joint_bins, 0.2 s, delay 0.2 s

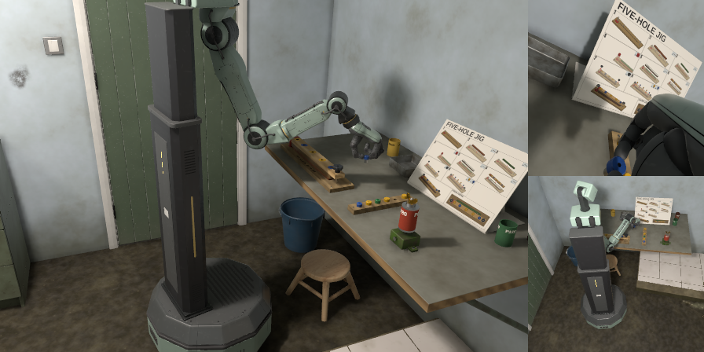R joints 49 17 108 6 -86 -9, 492 -413 146, 2 -3 -100, 79 -62 3, 6, tips 22 38 128, 24 72 130, 8 54 76, -14 51 68. Torso joints 693. Base. Camera -721 -1588 854, 48 76 -43, 85 -53 2

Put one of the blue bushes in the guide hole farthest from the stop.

131 119 142 152 113 97 0 128 128 128 128 128 128 128 128 128 128 128 128 128 128 128 128
